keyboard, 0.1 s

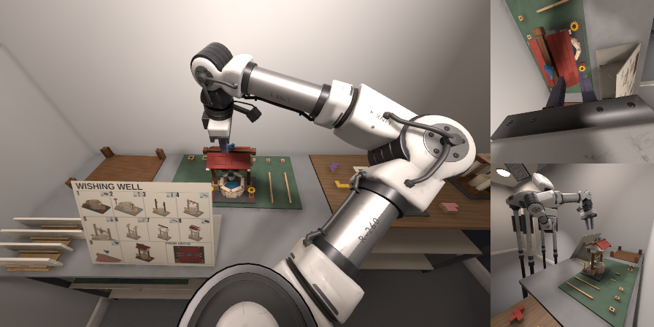R -61 304 393, 0 98 21, -3 21 -98, 27. Base. Camera 642, 0 70 72, 100 0 0

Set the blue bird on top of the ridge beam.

> r2 s3
